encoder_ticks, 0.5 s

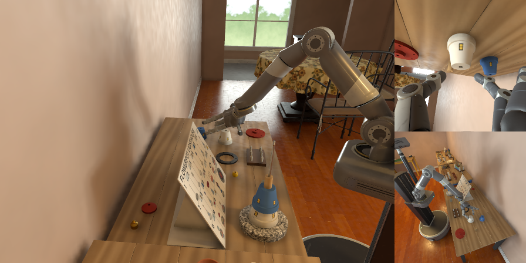R joints -1 38 2 106 -103 34 27, 745 -99 101, 56 -45 -70, 63 78 0, 64, tips 0 -45 176, 30 125 157, 0 43 178, -30 122 159. Torso joints 644. Base. Camera 72 1185 759, 50 -75 -43, -83 -56 1
2039,2482,2075,3257,871,2440,2356,64,0,-45,176,30,125,157,0,43,178,-30,122,159,644,0,0,2048

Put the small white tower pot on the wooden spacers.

2035,2512,2069,3259,814,2440,2421,65,0,-46,176,30,125,156,0,43,178,-30,125,156,644,0,0,2048
